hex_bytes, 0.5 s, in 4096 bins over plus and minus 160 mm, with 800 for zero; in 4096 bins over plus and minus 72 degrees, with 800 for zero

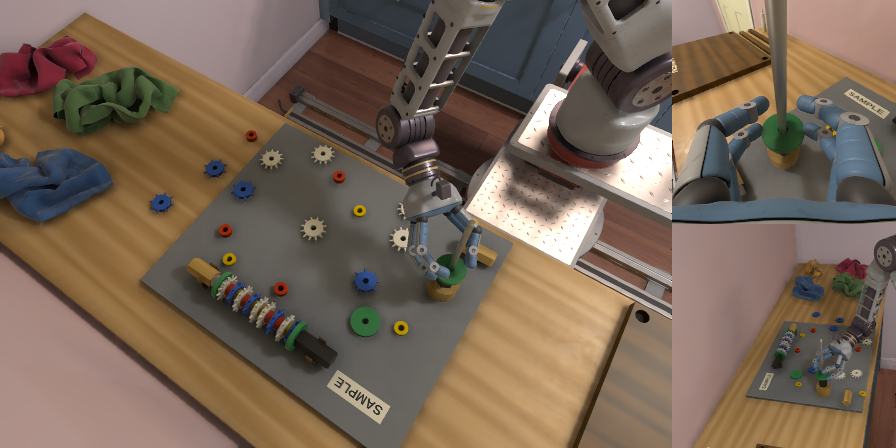R 168 726 308, 30 42 -86, -94 -1 -33, 29, tips 18 -23 145, 18 22 145, -18 31 147, -18 -34 147. Base. Camera 853, -3 88 47, 100 4 0

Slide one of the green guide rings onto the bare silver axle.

77E80483B8008008007F380072680A8008E580A8008E180D80074780B800800800
